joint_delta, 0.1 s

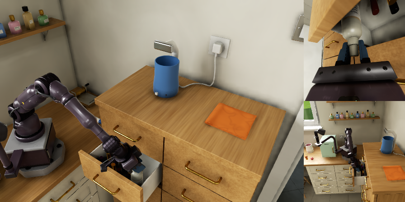R joints 39 45 -1 82 41 41 -82, 466 -288 973, 50 12 -86, -24 97 0, 24. Camera 407 -891 1722, 15 80 -59, 98 -18 0

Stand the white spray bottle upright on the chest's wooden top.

R507487495495493520504493
